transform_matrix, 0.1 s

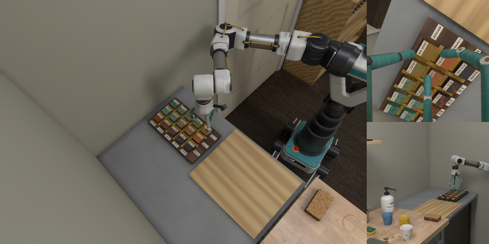R 520 -449 104, 0 -1 -100, 99 -15 0, 51, tips 0 -32 199, 28 16 199, -28 16 199. Base. Camera 965 -90 1145, -33 -37 -87, -61 79 -11
matrix: 0.154 0.988 0.002 0.520 0.988 -0.154 -0.005 -0.449 -0.005 0.003 -1.000 0.104; gripper: 0.051; thumb: 0.000 -0.032 0.199; index: 0.028 0.016 0.199; middle: -0.028 0.016 0.199
base: 0.000 0.000 0.000

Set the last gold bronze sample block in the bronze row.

matrix: 0.154 0.988 0.000 0.518 0.988 -0.154 0.004 -0.449 0.004 0.000 -1.000 0.156; gripper: 0.052; thumb: 0.000 -0.031 0.199; index: 0.028 0.015 0.199
